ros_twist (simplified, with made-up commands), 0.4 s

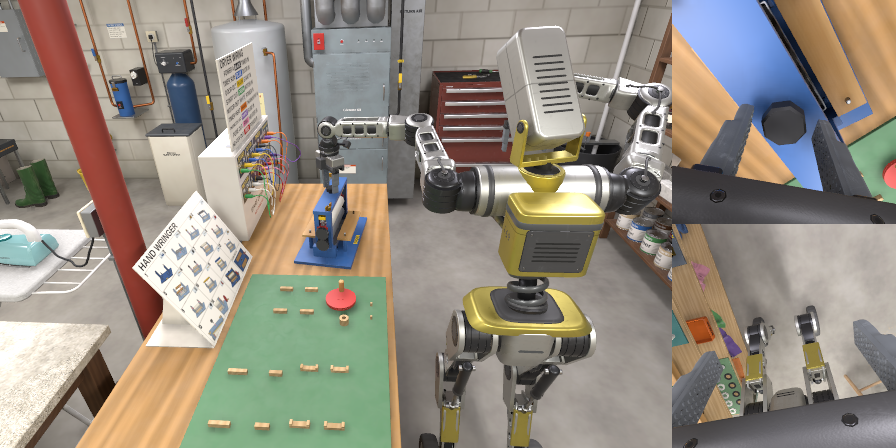R 395 -80 361, 0 0 -100, 0 -100 0, 110. L 397 540 222, -1 1 -100, -80 -60 0, 50. Base. Camera -899 391 833, 86 9 -50, 8 -100 -4

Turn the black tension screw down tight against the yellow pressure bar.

right_twist: {linear: {x: 0.000, y: 0.000, z: 0.000}, angular: {x: 0.00, y: 0.00, z: 0.00}}
right_gripper: {position: 0.110}
left_twist: {linear: {x: 0.001, y: -0.001, z: 0.000}, angular: {x: 0.02, y: -0.02, z: 1.97}}
left_gripper: {position: 0.050}
cmd_vel: {linear: {x: 0.000, y: 0.000}, angular: {z: 0.000}}
